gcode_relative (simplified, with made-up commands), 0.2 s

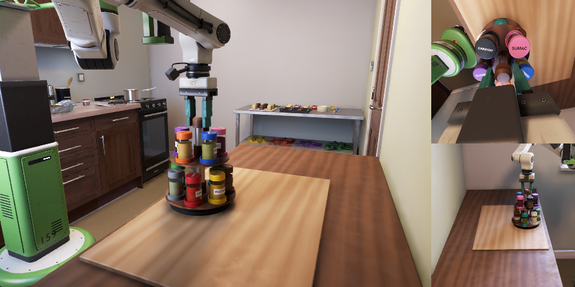R 653 25 251, 0 0 -100, 99 -16 0, 42. Base. Camera 1017 -684 386, -39 89 -24, 92 40 -1

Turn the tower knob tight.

G91 G1 X0.0 Y0.0 Z0.0 A0.0 B0.0 C0.0 S49.8
